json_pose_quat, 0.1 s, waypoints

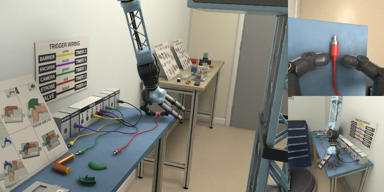R 404 -526 871, -12 -46 -88, -99 2 13, 23, tips 0 -24 158, 30 124 157, 0 22 160, -30 122 160. Camera 48 921 1350, 28 -93 -25, -95 -30 6
{"arm": {"position": [0.404, -0.526, 0.871], "rotation": [0.213, 0.688, -0.683, 0.123], "gripper": 0.023, "thumb": [0.000, -0.024, 0.158], "index": [0.030, 0.124, 0.157], "middle": [0.000, 0.022, 0.160], "ring": [-0.030, 0.122, 0.160]}}

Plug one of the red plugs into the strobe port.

{"arm": {"position": [0.405, -0.528, 0.868], "rotation": [0.212, 0.687, -0.684, 0.124], "thumb": [0.000, -0.025, 0.158], "ring": [-0.030, 0.126, 0.156]}}
